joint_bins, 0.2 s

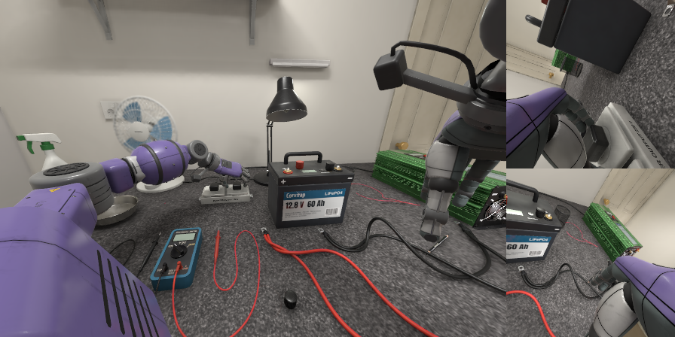R joints 136 12 -62 100 69 -115 78, 483 38 230, 0 0 -100, 100 0 0, 96, tips 15 -12 123, 21 106 124, 4 106 125, -13 107 122. L joints -41 95 74 73 117 -44 -73, 565 568 58, 42 31 -85, -74 66 -12, 60, tips 15 -9 124, 21 -85 126, 4 -84 125, -12 -85 121. Torso joints 338. Base. Head 46 20. Camera 176 67 359, 66 67 -34, 72 -70 0

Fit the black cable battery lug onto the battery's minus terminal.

128 128 128 128 128 128 128 255 128 128 128 128 128 128 128 128 128 128 128 128 135 128 130 128 124 122 132 160 128 128 128 128 128 128 128 128 128 128 128 128 128 128 128 128 128 128
